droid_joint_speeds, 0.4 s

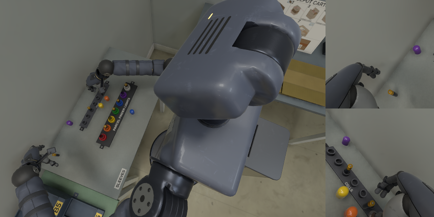R joints 31 13 -36 83 22 -66 10, 601 -66 938, 0 -1 -100, 91 42 0, 35, tips 16 22 125, 24 72 125, 6 72 125, -10 40 66, -22 39 59. L joints 46 56 -60 85 60 -44 13, 601 342 972, 0 0 -100, -97 26 0, 96, tips 15 12 123, 24 -106 124, 6 -105 126, -10 -40 66, -21 -39 59. Torso joints 855. Base. Camera 96 153 1777, 14 -31 -94, -90 -44 0

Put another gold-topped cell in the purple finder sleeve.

[-0.03, -0.01, -0.01, -0.09, -0.02, 0.10, -0.02, 0.78, -0.003, 0.022, -0.002, 0.000, -0.015, 0.000, 0.000, -0.015, 0.000, 0.000, 0.000, 0.000, 0.000, 0.000, 0.000, 0.00, 0.00, 0.00, 0.00, 0.00, 0.00, 0.00, 0.00, 0.000, 0.000, 0.000, 0.000, 0.000, 0.000, 0.000, 0.000, 0.000, 0.000, 0.000, 0.000, 0.000, 0.000, 0.000, 0.000, 0.000, 0.000, 0.000]
